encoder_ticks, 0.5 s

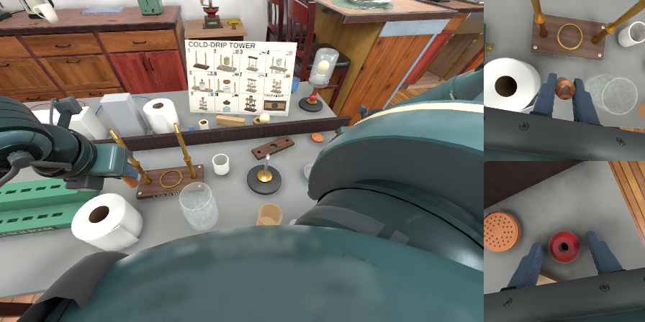R joints 24 103 -81 88 -106 11 52, 260 -697 19, 35 -31 -88, -65 -76 1, 59. L joints 67 23 -61 119 -121 100 46, 423 11 228, 34 -24 -91, -58 -81 0, 22. Torso joints 498. Base. Head -38 50. Camera 90 -47 541, 51 -39 -77, -61 -79 0
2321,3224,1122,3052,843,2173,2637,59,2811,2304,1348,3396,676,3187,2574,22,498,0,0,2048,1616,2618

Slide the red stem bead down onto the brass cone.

2315,3224,1128,3050,861,2175,2620,35,2811,2304,1349,3397,677,3187,2575,16,498,0,0,2048,1617,2617
